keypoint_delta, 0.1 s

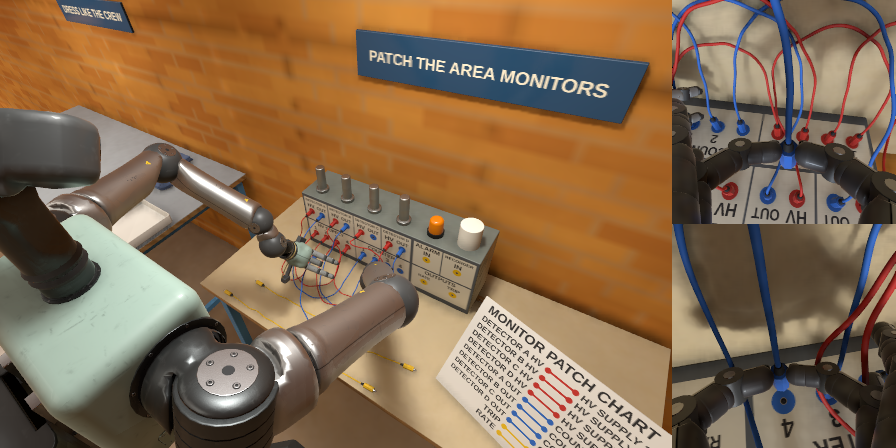R 88 1016 779, 25 81 54, -82 -12 56, 8, tips 0 -17 129, 23 75 146, 0 9 132, -23 75 146. L -156 918 825, 37 82 44, -81 5 59, 9, tips 0 17 130, 23 -84 143, 0 -9 131, -23 -76 146. Base. Camera 1071, -6 68 73, 100 9 0

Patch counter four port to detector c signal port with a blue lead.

R500500500494500504507502495t500510495i500501500m500484491r500500499 L500500500506500496493501505t500490494i500495497m500514492r500500500 B500500500
